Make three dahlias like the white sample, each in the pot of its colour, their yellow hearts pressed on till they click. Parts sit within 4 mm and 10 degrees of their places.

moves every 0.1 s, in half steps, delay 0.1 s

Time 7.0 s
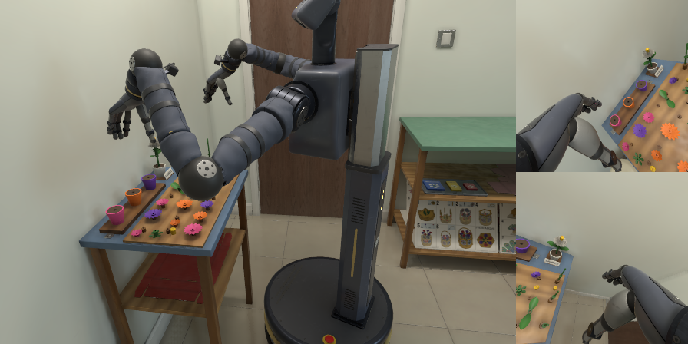C526 R455576578500600500414500551096t515488623i521606624m504606625r487607622l472604602e521550630 L411573467500600500586500449096t515512623i521394624m504394625r487393622l472396602e465577405

hold
R500494500 L500494500
R500480500e500482500 L500480500e500480500
R500464500e500464500 L500464500e500464500
R502452500e500454500 L502452500e500454500
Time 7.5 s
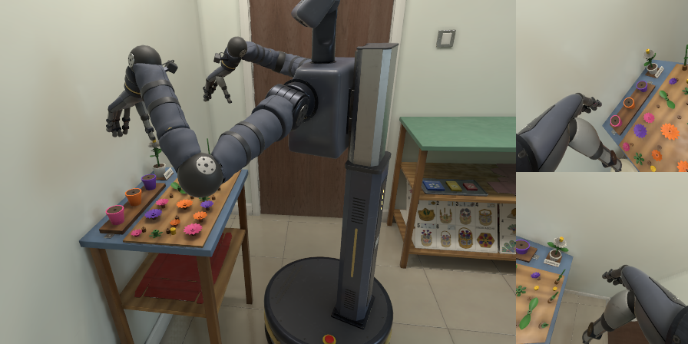C526 R454572578500600500414500551096t515488623i521606624m504606625r487607622l472604602e521545630 L411568467500600500586500449096t515512623i521394624m504394625r487393622l472396602e465573405

R502452500e500454500 L502450500e500450498
R500456500e500456500 L500454500e500454498
R500468500e500464502 L500468502e500470502
R500484500e500480502 L500486502
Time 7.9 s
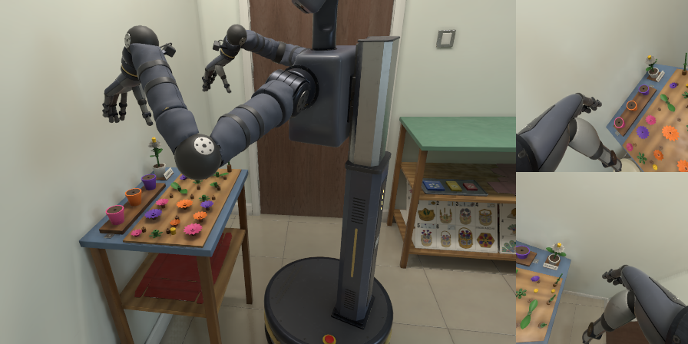C526 R455563578500600500414500551096t515488623i521606624m504606625r487607622l472604602e521536629 L411559467500600500586500449096t515512623i521394624m504394625r487393622l472396602e465563405

L500498500
hold
hold
hold
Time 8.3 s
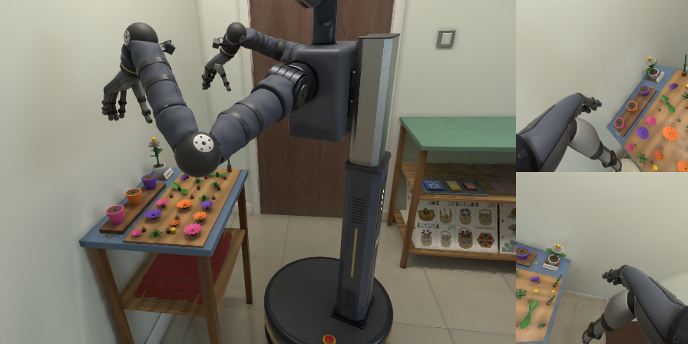C526 R455562578500600500414500551096t515488623i521606624m504606625r487607622l472604602e521536630 L411559467500600500586500449096t515512623i521394624m504394625r487393622l472396602e465564405

hold
B493500505
B480500515
R505496497 B466499527
R510492491 B454498536
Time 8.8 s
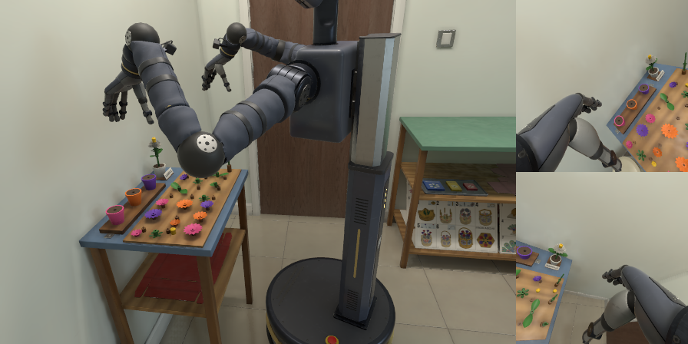C526 R456563573501600499413501548096t515488623i521606624m504606625r487607622l472604602e523536624 L416559461501600500587499451096t515512623i521394624m504394625r487393622l472396602e476563397

L510494491 B445498542
B441498543
L502498501 B442498544
B447498541
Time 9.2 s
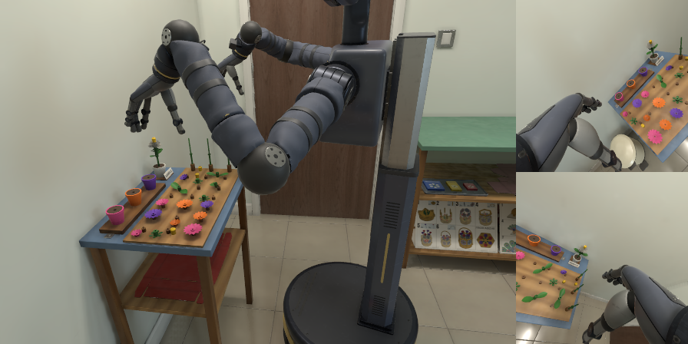C526 R471562548500600500407500537096t515488623i521606624m504606625r487607622l472604602e529536607 L445558432500600500593500463096t515512623i521394624m504394625r487393622l472396602e513564377

B456498533
B469499523
B484500511
R492504508 L490504509 B496500505
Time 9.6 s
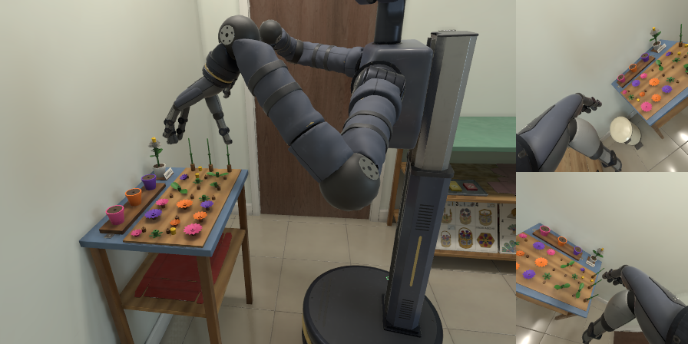C526 R484561531500600500404499528096t515488623i521606624m504606625r487607622l472604602e534535598 L469558413499600501596501472096t515512623i521394624m504394625r487393622l472396602e535564367

B501500510
B503500522
R503498495 L503498495 B505500535
L506498492 B506500545
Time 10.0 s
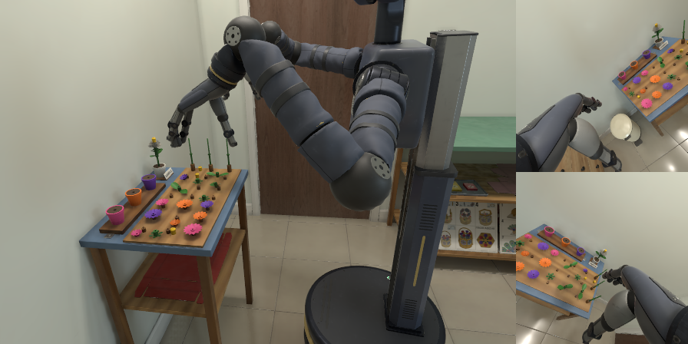C526 R480562528500600500403500524096t515488623i521606624m504606625r487607622l472604602e527536595 L470559409500600500597500476096t515512623i521394624m504394625r487393622l472396602e541563364

R499500496 L501500496 B506500553
R498502499 B507500561
L500500500 B509500567
B510500573
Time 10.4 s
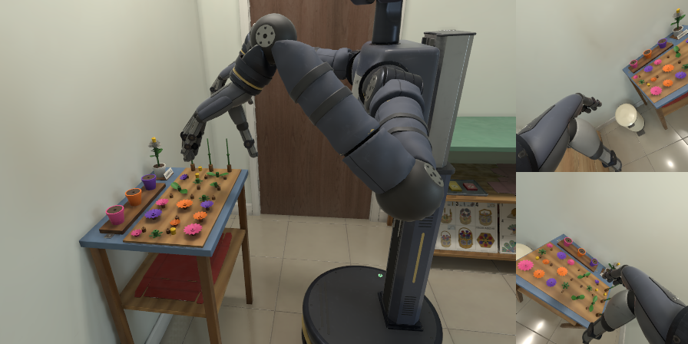C526 R473562508500600500400500508096t515488623i521606624m504606625r487607622l472604602e507536581 L483558389500600500600500492096t515512623i521394624m504394625r487393622l472396602e561564356

B510500577
B510501580
L502500500 B510501581
B510501580
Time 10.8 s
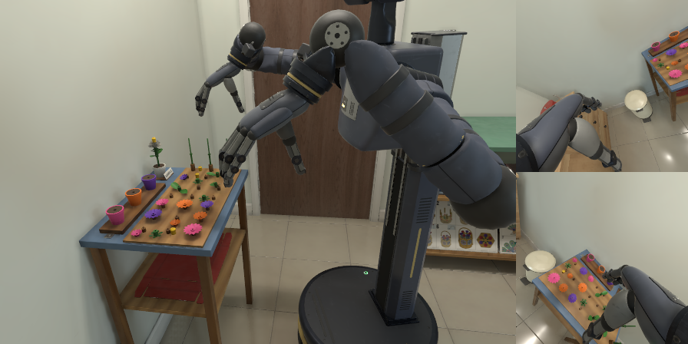C526 R468562478500600500401500485096t515488623i521606624m504606625r487607622l472604602e484535557 L505559365500600500599500515096t515512623i521394624m504394625r487393622l472396602e589564351

B509501577
B509501573
B509501568
B508500561
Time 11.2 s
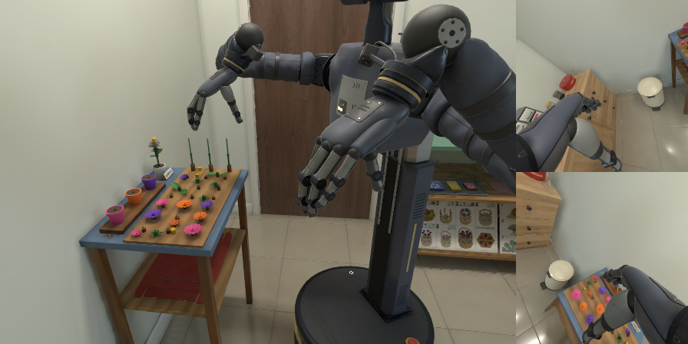C526 R470562449500600500407500463096t515488623i521606624m504606625r487607622l472604602e468535530 L532559347500600500593500537096t515512623i521394624m504394625r487393622l472396602e616564353

L499498502 B506500552
B505500543
B504500534
R499500502 L499500502 B503500523
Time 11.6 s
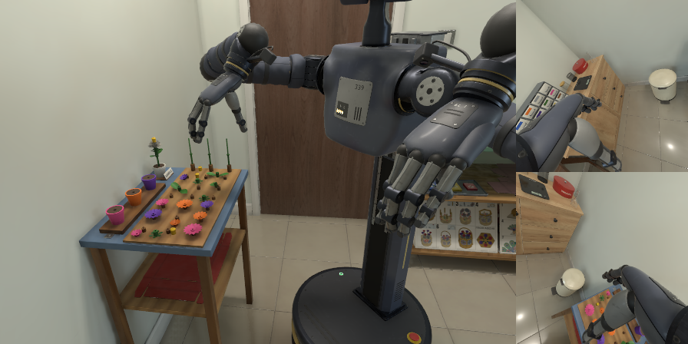C526 R475562431500600500414500449096t515488623i521606624m504606625r487607622l472604602e462535513 L551558339500600500586500550096t515512623i521394624m504394625r487393622l472396602e632564357

B502500511
R497500505 L496500501
hold
L499498502
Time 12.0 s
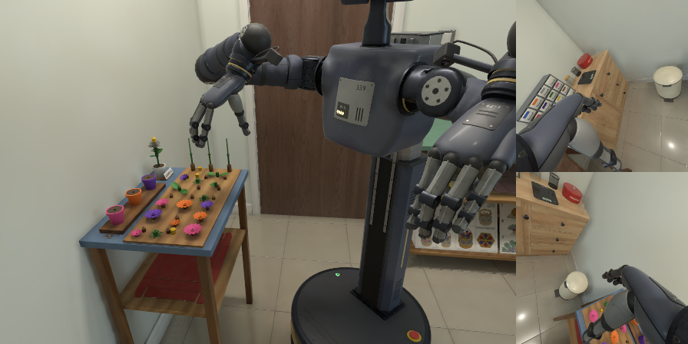C526 R476562428500600500415500447096t515488623i521606624m504606625r487607622l472604602e461536510 L555559338500600500585500553096t515512623i521394624m504394625r487393622l472396602e635563357

R502500500
hold
hold
hold
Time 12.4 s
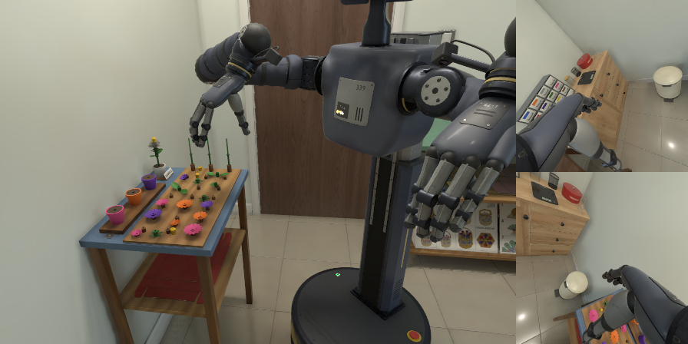C526 R476562428500600500415500447096t515488623i521606624m504606625r487607622l472604602e461536510 L555559338500600500585500553096t515512623i521394624m504394625r487393622l472396602e634563357

hold
hold
Ri501500500r500489501l500498501
Ri502500500m501500500r500458494l502476507
Ri502500500m502500500r502437467l506446496
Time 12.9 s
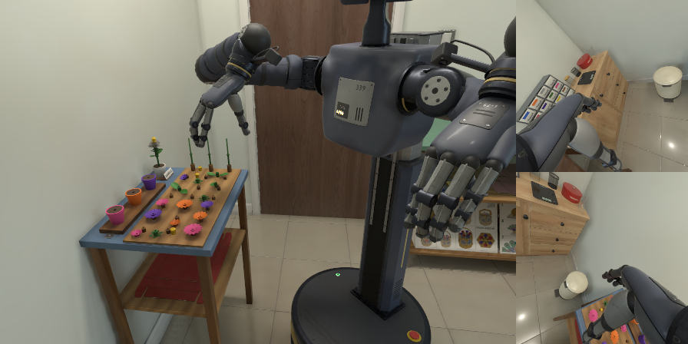C526 R476562428500600500415500447096t515488623i522605624m504606625r487588622l472596606e461536510 L555559338500600500585500553096t515512623i521394624m504394625r487393622l472396602e634563357

Rm502500500r503451448l507440468
Rl505464455
Rl501491466
Rl500501485
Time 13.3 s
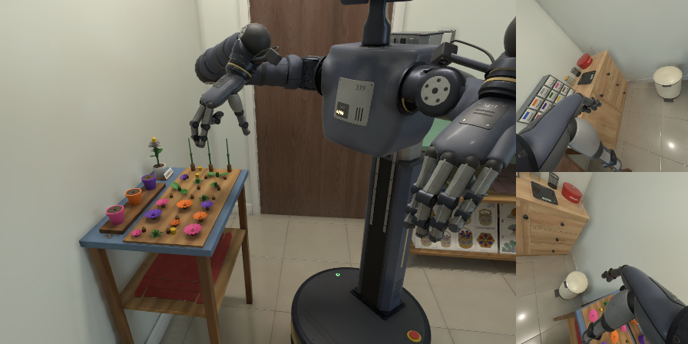C526 R476562428500600500415500447096t515488623i523606624m506606625r490539571l479538565e461536510 L555559338500600500585500553096t515512623i521394624m504394625r487393622l472396602e634563357

Rr500501495
Rl500500497
R502504501499500494500
R507508502495502489500
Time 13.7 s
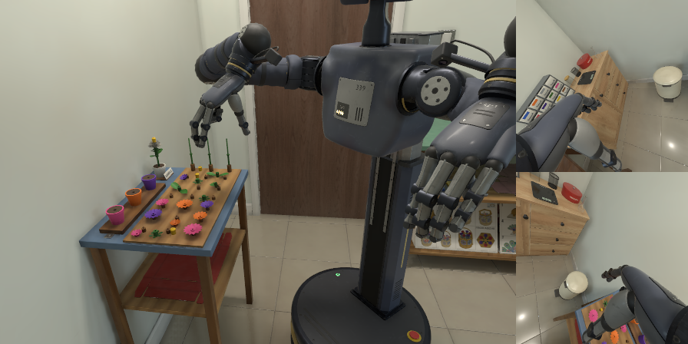C526 R476563428502600500415501447096t515488623i523606624m506606625r490540566l478539560e460536511 L555559338500600500585500553096t515512623i521394624m504394625r487393622l472396602e634563357

R511514503493504481500e496514516
R516518504491506473500e495512522
R522518505487510464500e495516528
R527518508485512456500e494526534
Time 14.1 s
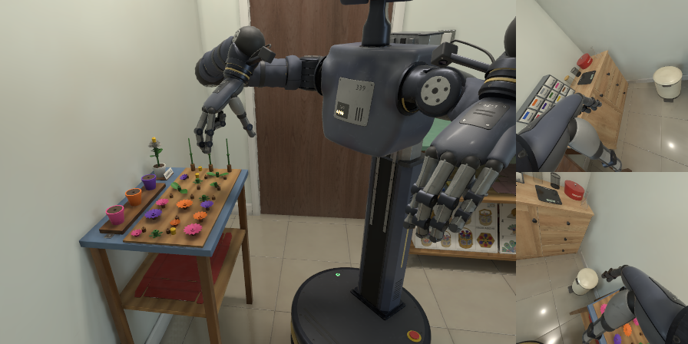C526 R481566428520598492414514451096t515488623i523606624m506606625r490540566l478539559e459539515 L555559338500600500585500553096t515512623i521394624m504394625r487393622l472396602e634563357

R531518509483516449500e495534538
R536514511483520440500e496536549
R538504513481524433500e499536552
R539494515481530426500e501538562
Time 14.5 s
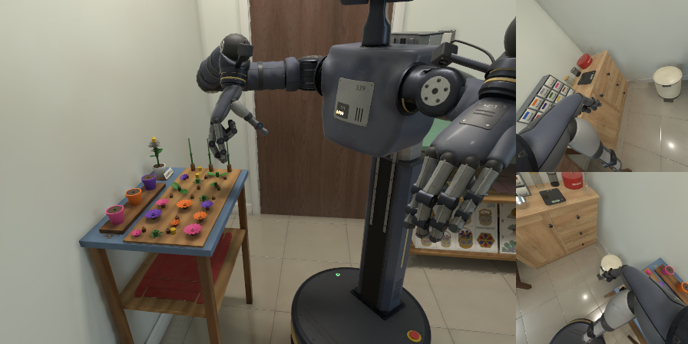C526 R490568430557578475420544459096t515488623i523606624m506606625r490540566l478539559e459547525 L555559338500600500585500553096t515512623i521394624m504394625r487393622l472396602e634563357

R535482516483534418500e505540567
R529470517485538411500e508540572
R518458520488544404500e514540577
R504446524490548397500e520536579
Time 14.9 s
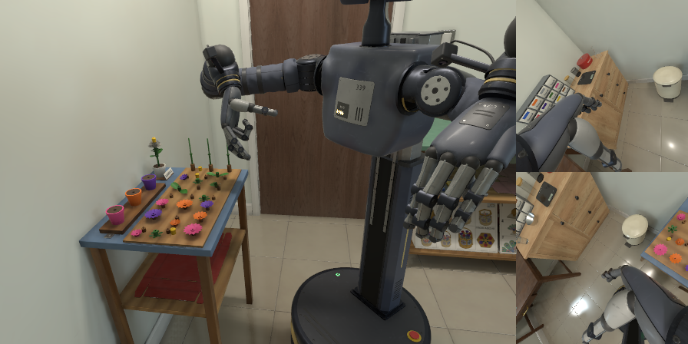C526 R497560432580527447453583471096t515488623i523606624m506606625r490540566l478539559e460555540 L555559338500600500585500553096t515512623i521394624m504394625r487393622l472396602e634563357

R486438526493550392500e526532584
R469434531496552387500e531524589
R447434534499554383500
R427438539500554380500
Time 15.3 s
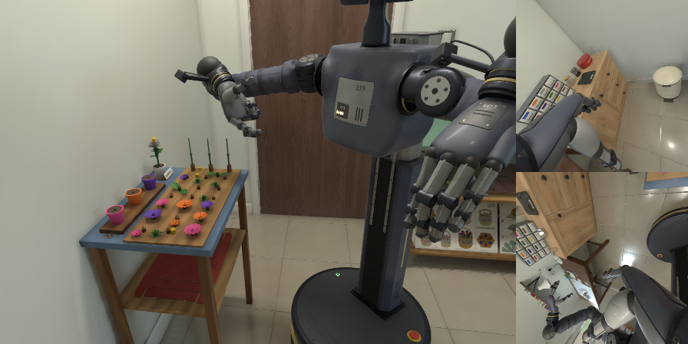C526 R489544437550468419521595475096t515488623i523606624m506606625r490540566l478539559e467560558 L555559338500600500585500553096t515512623i521394624m504394625r487393622l472396602e634563357

R409448546501552376500
R396462553501552374500
R390478561501552374500
R387496568501552374500
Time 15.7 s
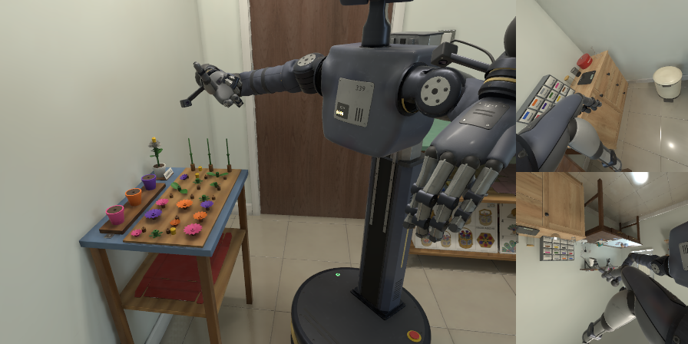C526 R465535448475457413577546455096t515488623i523606624m506606625r490540566l478539559e477559576 L555559338500600500585500553096t515512623i521394624m504394625r487393622l472396602e634563357

R389516574499552374500
R395532581496552379500
R408546583495552384500
R423556586494554388500
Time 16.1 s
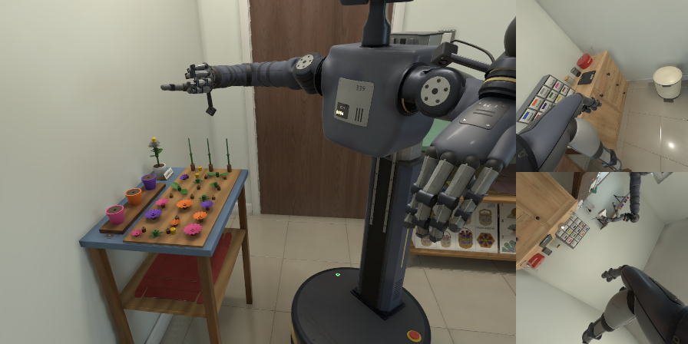C526 R441543466425506434563475426096t515488623i523606624m506606625r490540566l478539559e489550590 L555559338500600500585500553096t515512623i521394624m504394625r487393622l472396602e634563357

R439562586491556393500
R456566586491556399500e542440526
R472570586493558407500e541432523
R488568582495558415500e535432514
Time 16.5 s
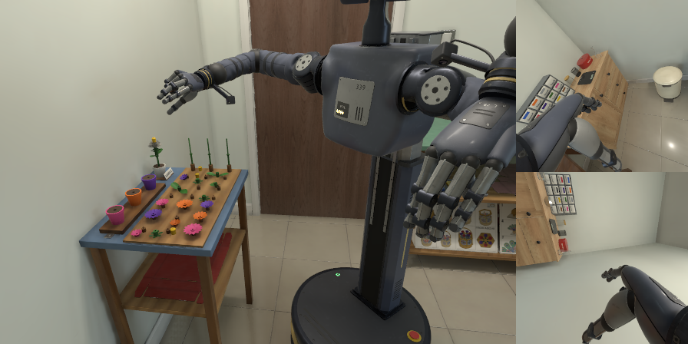C526 R430559486429561464496446416096t515488623i523606624m506606625r490540566l478539559e498537596 L555558338500600500585500553096t515512623i521394624m504394625r487393622l472396602e634563357

R501566576495558423500e528438505
R510556572497556431500e525438502
R521554567499554438500e522442498
R528548561501552446500e517448494
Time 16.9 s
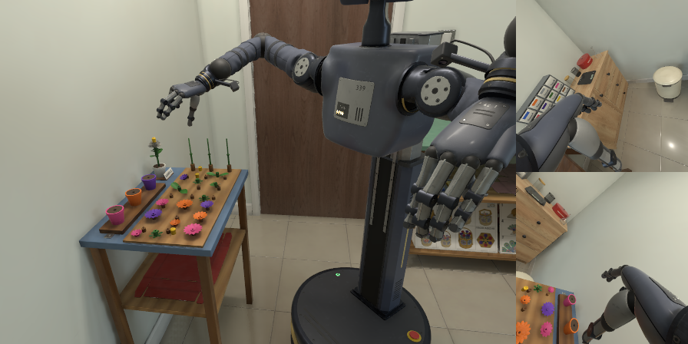C526 R434574503461591486437462432096t515488623i523606624m506606625r490540566l478539559e504524597 L555559338500600500585500553096t515512623i521394624m504394625r487393622l472396602e634563357

R530540554502548452500e514450490
R531532548502544460500e512454489
R529526542504538466500e509460487
R527520534505532472500e505468488
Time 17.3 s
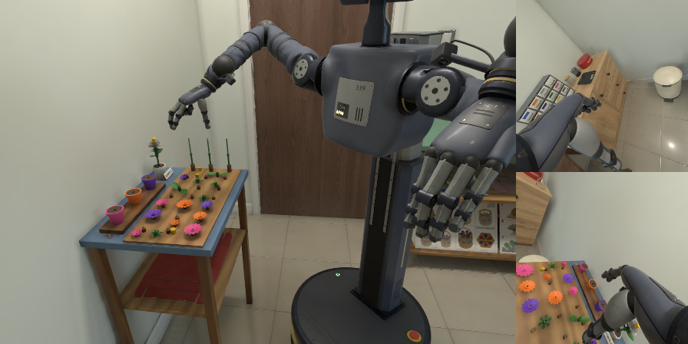C526 R441582514487599496410487458096t515488623i523606624m506606625r490540566l478539559e507515594 L555559338500600500585500553096t515512623i521394624m504394625r487393622l472396602e634563357

R523516527505526478500e503474489
R520512520504520484500e502480491
R514508513504514491500e500486494
R508504506
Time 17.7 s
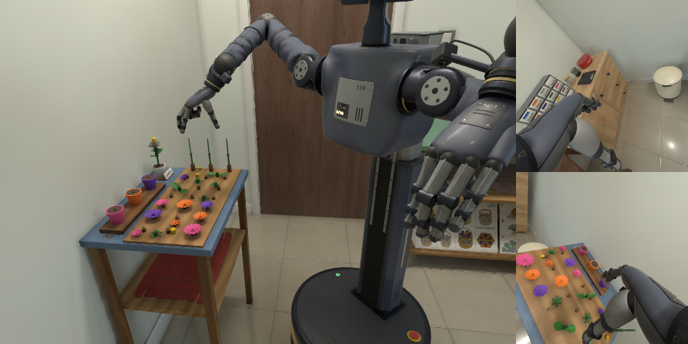C526 R446584518499600500404499473096t515488623i523606624m506606625r490540566l478539559e507510593 L555559338500600500585500553096t515512623i521394624m504394625r487393622l472396602e634563357

R501500504501502498500
hold
hold
hold
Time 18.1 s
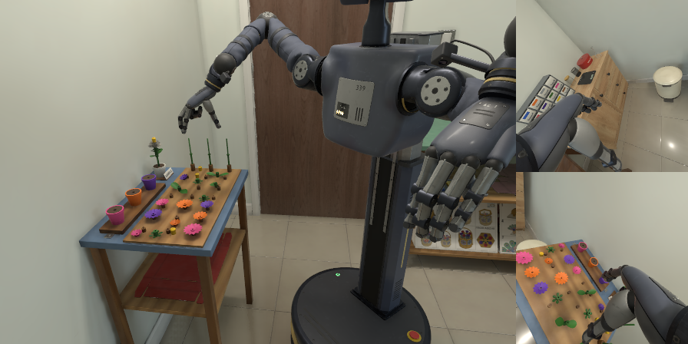C526 R446584519500600500403500474096t515488623i523606624m506606625r490540566l478539559e507510592 L555559338500600500585500553096t515512623i521394624m504394625r487393622l472396602e634563357

R510508522498502500500t500505501i500491501m500494500
R521518548498506500500t500512501i500485501m500488500
R531526575500510500500t500512501i500487500m500488500
R540532591500510500500t500513500i501489500m500488500
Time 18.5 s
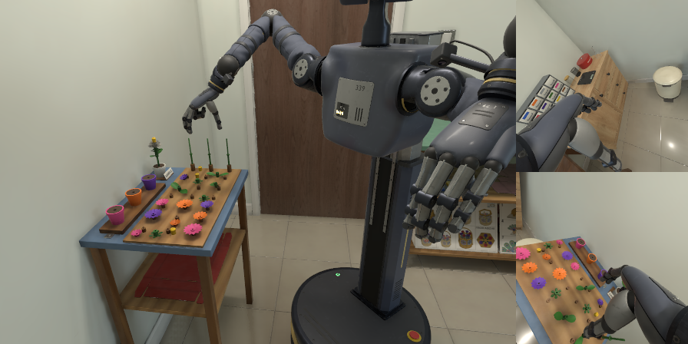C526 R450588528500600499402500478080t515499624i523591625m506595625r490540566l478539559e516506594 L554559338500600500585500553096t515512623i521394624m504394625r487393622l472396602e634563357

R542536599500512500500t500512500i501488500m500488500
R542536599502512500500t500512500i500488500m500488500
R539536597502512500500t500512500i500488500m500488500
R536534592500510500500t500511500i500488500m500488500
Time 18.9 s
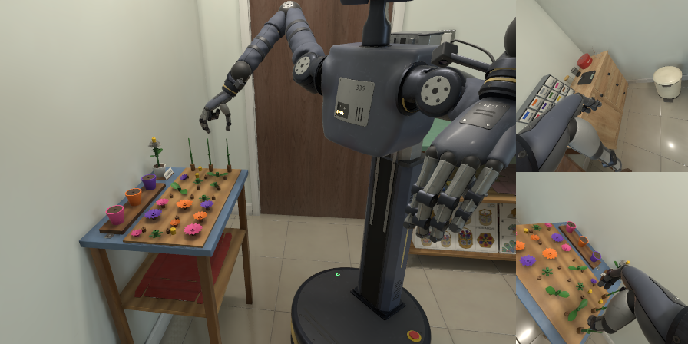C526 R458596549500600499401500486050t515513624i524576625m506580625r490540566l478539559e533501595 L555559338500600500585500553096t515512623i521394624m504394625r487393622l472396602e634563357

R529528571500508500500t500510500i500495500m500488500
R521520550502506500500t500508500i500496500m500495500
R511510526t500503500m500496500
Rt500499500i500499500m500499500
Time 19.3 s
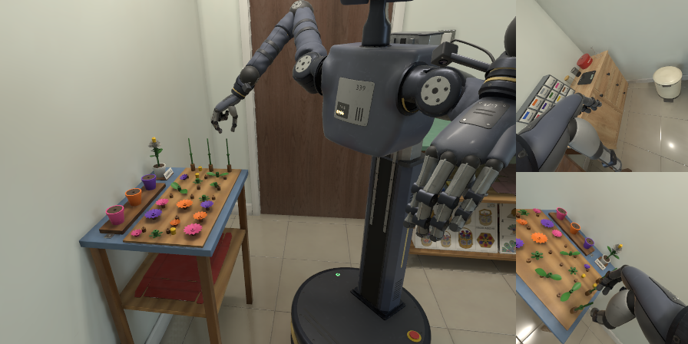C526 R463600561500600499400499491031t515524624i524569625m506570625r490540566l478539559e541501596 L555558338500600500585500553096t515512623i521394624m504394625r487393622l472396602e634563357

Rt500505499i499496499m500495499r500500499
Rt500502500i500499500m500499500r500501500
Rt500505499i500497499m500498499
Rt500499500i500501500m500502500r500500501
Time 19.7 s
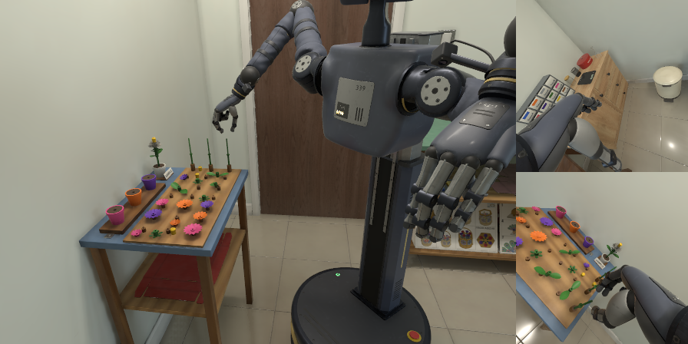C526 R463600561500600500400500491026t515526624i524567625m506568625r490540566l478539559e540501596 L555559338500600500585500553096t515512623i521394624m504394625r487393622l472396602e634563357

hold
Ri500502501
R500504500
R500524500
R498546500
R498562500
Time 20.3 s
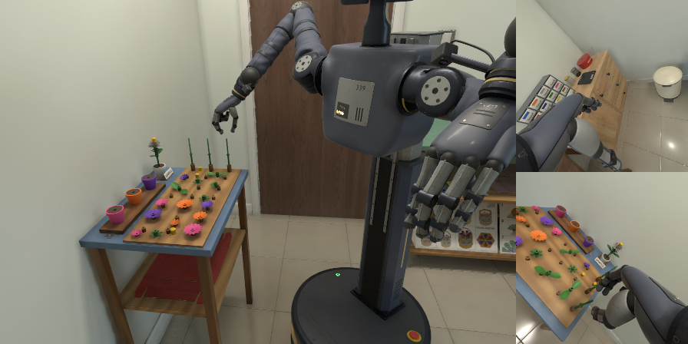C526 R463604561500600500400500491028t515525624i524568626m506569625r490540566l478539559e539507599 L555559338500600500585500553096t515512623i521394624m504394625r487393622l472396602e634563357

R498568500
R500564498
R500558498
R502548500
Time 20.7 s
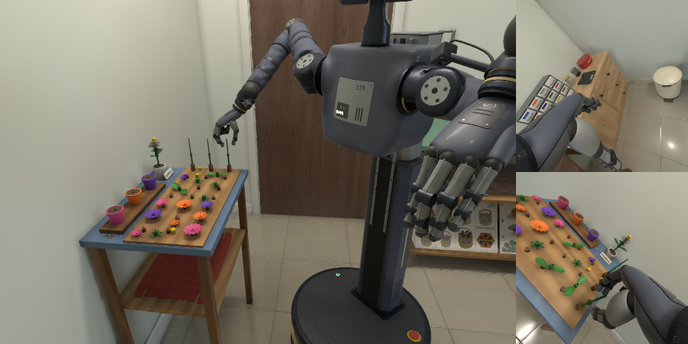C526 R463617561500600500400500491028t515525624i524568626m506569625r490540566l478539559e535521605 L554558338500600500585500553096t515512623i521394624m504394625r487393622l472396602e634563357

R500540500
R500534500
R500530500
R500520500
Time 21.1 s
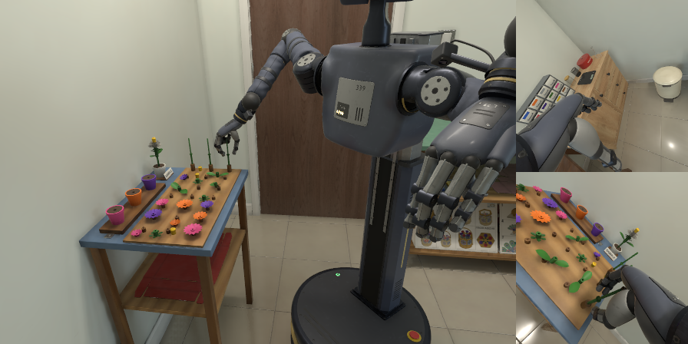C526 R463626561500600500400500491028t515525624i524568626m506569625r490540566l478539559e532527606 L555558338500600500585500553096t515512623i521394624m504394625r487393622l472396602e634563357

hold
hold
Rt500503501i500495500m500497501
Rt500504500i500494499m500496500
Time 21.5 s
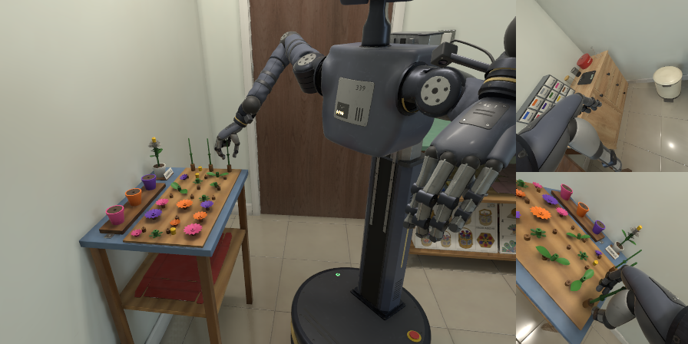C526 R463628560500600500400500491027t515526624i524567626m506568625r490540566l478539559e531528606 L555559338500600500585500553096t515512623i521394624m504394625r487393622l472396602e634563357

Rt500505500i500494500m500495500
Rt500505500i500495500m500495500
Rt500504500i500496500m500495500
Rt500504500i500495500m500495500
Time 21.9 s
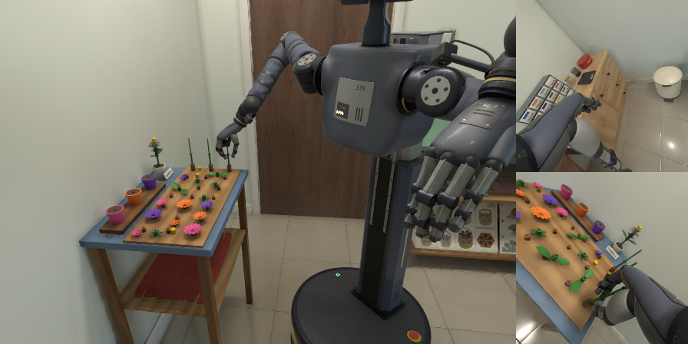C526 R463628560500600500400500491014t515532624i524560625m506561625r490540566l478539559e531528606 L555559338500600500585500553096t515512623i521394624m504394625r487393622l472396602e634563357

Rt500505500m500495500
Rt500505500
Rt500504499i500497499m500498499r500500499
Rt500501500i500499500m500499500
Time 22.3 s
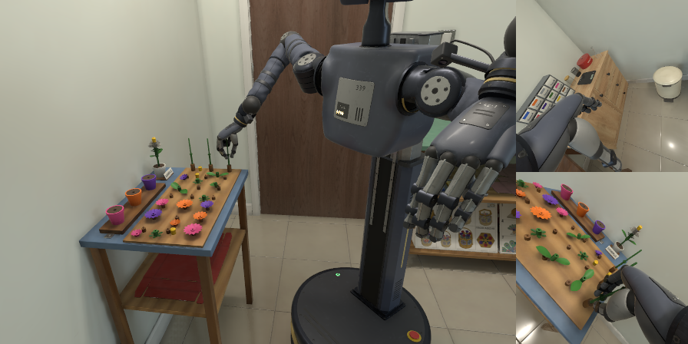C526 R463628560500600500400500491003t515538624i524555625m506556625r490540566l478539559e531528606 L555559338500600500585500553096t515512623i521394624m504394625r487393622l472396602e634563357

hold
Ri500501500
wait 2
R500478500
R500454500
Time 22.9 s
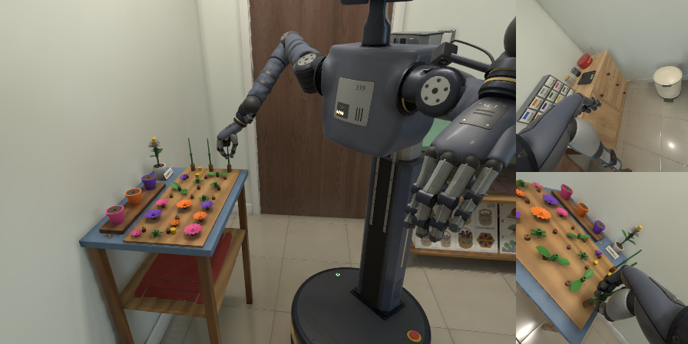C526 R463626561500600500400500491004t515537625i524556625m506556625r490540566l478539559e532527606 L554559338500600500585500553096t515512623i521394624m504394625r487393622l472396602e634563357

R500444500
R499444496
R488442486500502500500
R475440473500504500500
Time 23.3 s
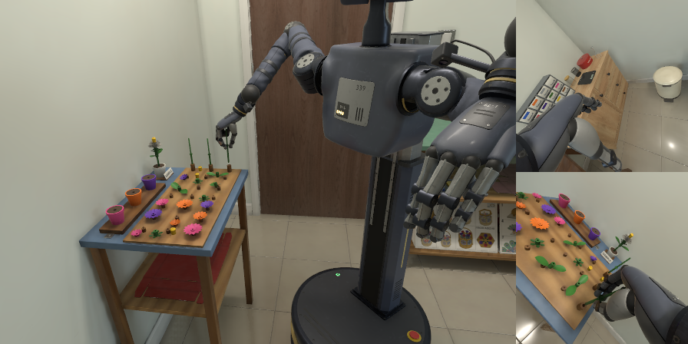C526 R462614559500600500400500491004t515537625i524556625m506556625r490540566l478539559e535517603 L555559338500600500585500553096t515512623i521394624m504394625r487393622l472396602e634563357

R456438456500506500500
R440438437500506500500
R429456423500506500500
R420478415500506500500
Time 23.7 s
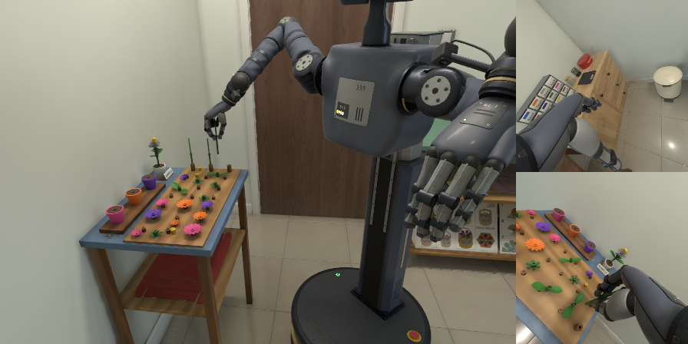C526 R450602547500600500400500496004t515537625i524556625m506556625r490540566l478539559e523517602 L555559338500600500585500553096t515512623i521394624m504394625r487393622l472396602e634563357

R416494412498508500500
R415500410500508500500
R417500410500506500500
R419500409500506502500
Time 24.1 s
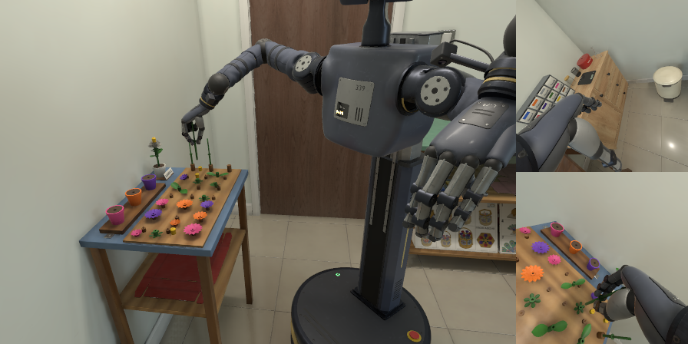C526 R432601527501600500400501501004t515537625i524556625m506556625r490540566l478539559e498540596 L554558338500600500585500553096t515512623i521394624m504394625r487393622l472396602e634563357

R419500411500508502500
R418500412500508502500e411602409
R417500410500506502500e418576397
R417498408500506502500
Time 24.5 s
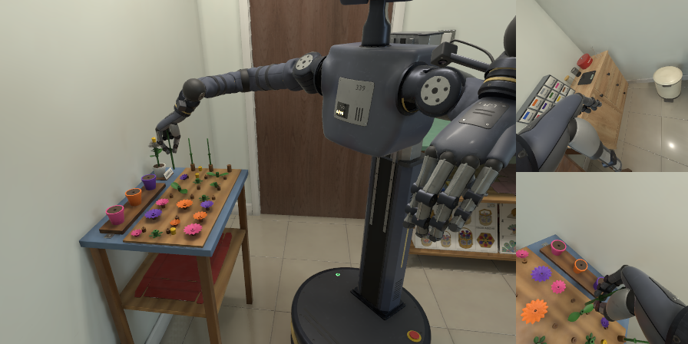C526 R415601508501600500400501506004t515537625i524556625m506556625r490540566l478539559e479562577 L554558338500600500585500553096t515512623i521394624m504394625r487393622l472396602e634563357

R419500409500508502500
R419502411500508502500
R418506412501506504500
R418512412501506504500
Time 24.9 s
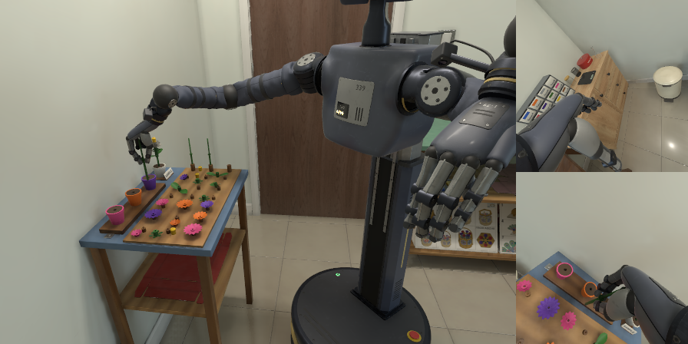C526 R397601489501600500401501512004t515537625i524556625m506556625r490540566l478539559e466569552 L555559338500600500585500553096t515512623i521394624m504394625r487393622l472396602e634563357

R421526417501506504500
R427536426501506504500
R444538444499506504500
R461532462499504504500
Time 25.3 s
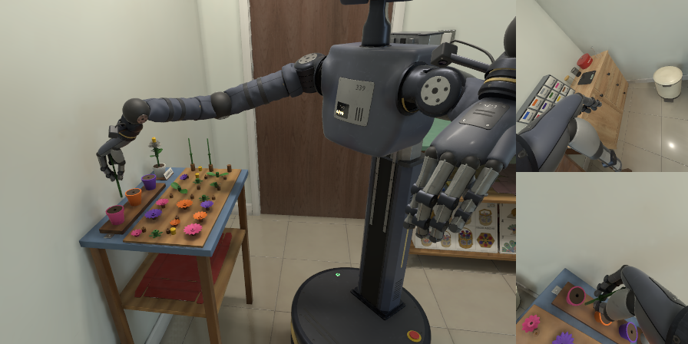C526 R383608472502600500401502516004t515537625i524556625m506556626r490540566l478539559e462570527 L554559338500600500585500553096t515512623i521394624m504394625r487393622l472396602e634563357

R478520485
hold
R497500503
hold
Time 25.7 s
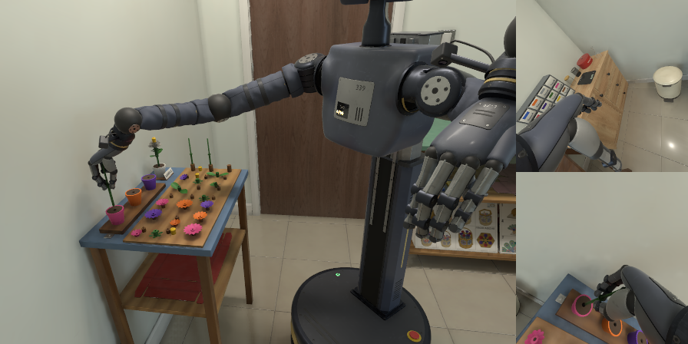C526 R380611470500600500401500517004t515537625i524556625m506556626r490540566l478539559e462570523 L555559338500600500585500553096t515512623i521394624m504394625r487393622l472396602e634563357

hold
hold
hold
hold
R499510502e499496502
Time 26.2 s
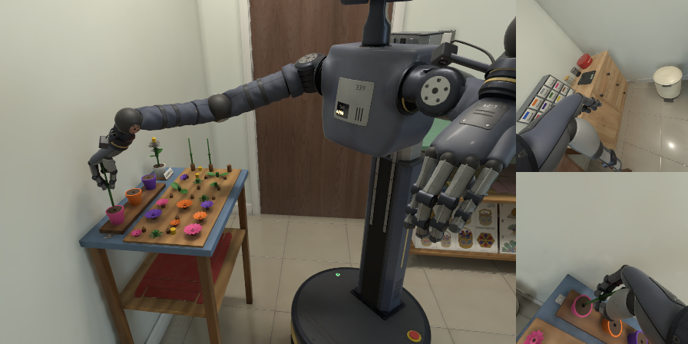C526 R380611470500600500401500517004t515537625i524556625m506556626r490540566l478539559e462570523 L555559338500600500585500553096t515512623i521394624m504394625r487393622l472396602e634563357

R499520504
R499520504
R500520502
R500518500
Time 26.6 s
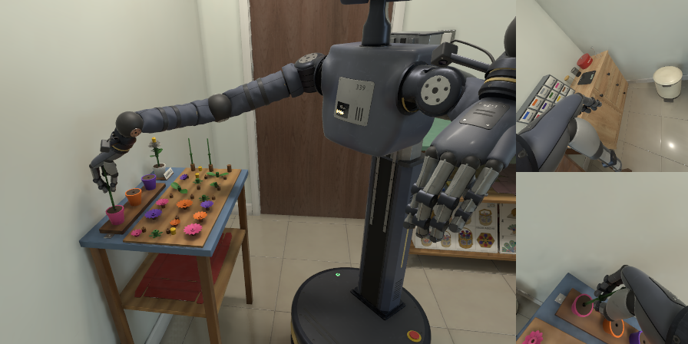C526 R380614471500600500401500517004t515537625i524556625m506556626r490540566l478539559e463570524 L555559338500600500585500553096t515512623i521394624m504394625r487393622l472396602e634563357

R500516500
R500510500
hold
hold
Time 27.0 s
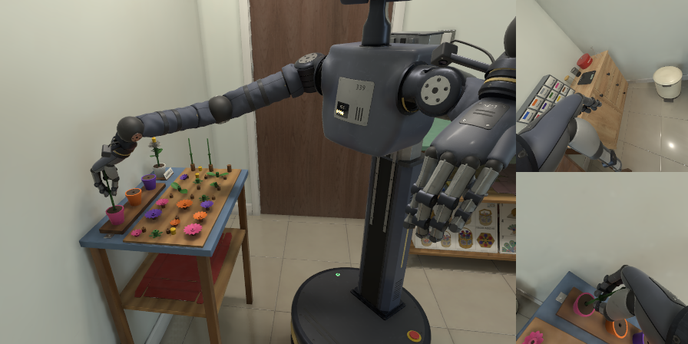C526 R380617471500600500401500517004t515537625i524556625m506556626r490540566l478539559e463571523 L555559338500600500585500553096t515512623i521394624m504394625r487393622l472396602e634563357

hold
R502510500
R501520498
R500526498
R500522498t500496500i500504500m500504500
